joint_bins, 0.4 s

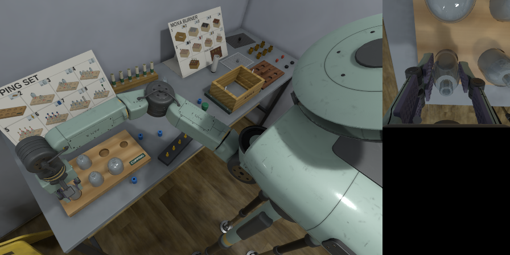R joints -12 103 -90 81 -78 92 -89, 573 470 887, 0 0 -100, 5 -100 0, 36. Torso joints 618. Base. Camera 164 408 1610, 39 -48 -79, -68 -73 11

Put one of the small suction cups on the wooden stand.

129 126 126 130 126 125 128 65 128 128 128 128
